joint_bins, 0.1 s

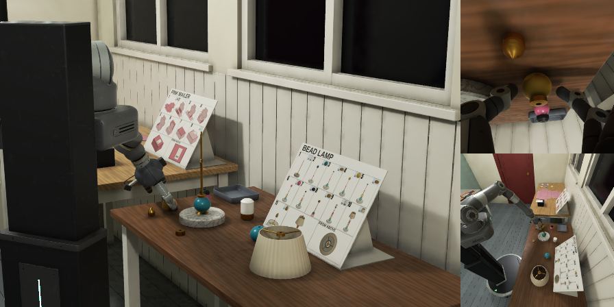R joints -48 83 -34 87 21 6 -23, 692 119 39, 45 -30 -84, 69 72 11, 64, tips 0 -45 176, 30 124 157, 0 43 178, -30 123 158. Torso joints 904. Base. Camera -1378 -1000 749, 90 38 -23, 39 -92 0

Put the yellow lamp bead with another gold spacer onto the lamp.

128 129 128 127 128 128 129 101 128 132 128 128 128 128 128 124 128 128 128 128 128 128 128 128
